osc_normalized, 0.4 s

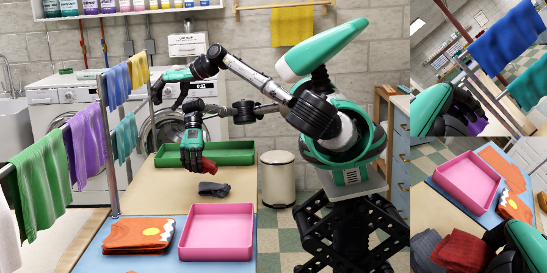R 492 9 97, 0 1 -100, 5 100 1, 12, tips 15 32 125, 21 60 125, 4 58 125, -13 54 122, -28 55 109. L 557 176 370, 41 -10 -91, -88 22 -42, 32, tips 15 -23 124, 21 -70 125, 4 -71 126, -12 -71 122, -27 -74 109. Base. Camera 369 1550 675, 6 -96 -29, -100 -4 -8

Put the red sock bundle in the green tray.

[-0.139, -0.403, 0.044, 0.000, 0.000, 0.000, 0.78, 0.000, 0.000, 0.000, 0.000, 0.000, 0.000, 0.000, 0.000, 0.000, 0.000, 0.000, 0.000, 0.000, 0.000, 0.000, 0.000, 0.000, 0.000, 0.000, 0.000, 0.000, 0.32, 0.000, 0.000, 0.000, 0.000, 0.000, 0.000, 0.000, 0.000, 0.000, 0.000, 0.000, 0.000, 0.000, 0.000, 0.000, 0.000, 0.000, 0.000]
